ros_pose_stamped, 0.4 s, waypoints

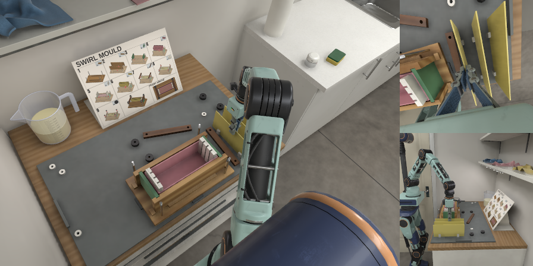R 425 -356 113, 0 4 -100, 0 -100 -4, 2. Base. Camera -1 222 1052, 42 -39 -82, -60 -80 8
pose: {position: {x: 0.4250, y: -0.3558, z: 0.1126}, orientation: {x: -1.000, y: -0.002, z: 0.001, w: 0.020}}
gripper: {position: 0.0018}
base: {forward: 0.0000, left: 0.0000, turn_left: 0.000}

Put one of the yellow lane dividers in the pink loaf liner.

pose: {position: {x: 0.4251, y: -0.3393, z: 0.2274}, orientation: {x: -0.999, y: 0.047, z: -0.002, w: 0.018}}
gripper: {position: 0.0003}
base: {forward: -0.0001, left: -0.0001, turn_left: 0.000}
